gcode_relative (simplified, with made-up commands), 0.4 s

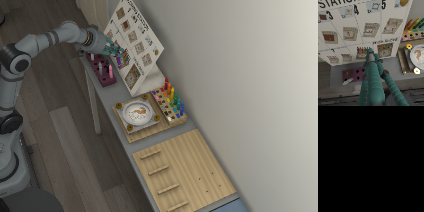R 680 276 1024, 69 7 -72, 45 -82 34, 17. Base. Camera 299 -895 2295, 27 53 -81, 91 -41 4

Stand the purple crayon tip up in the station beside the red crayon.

G91 G1 X17.5 Y-91.7 Z15.4 A0.1 B0.0 C3.9 S10.9
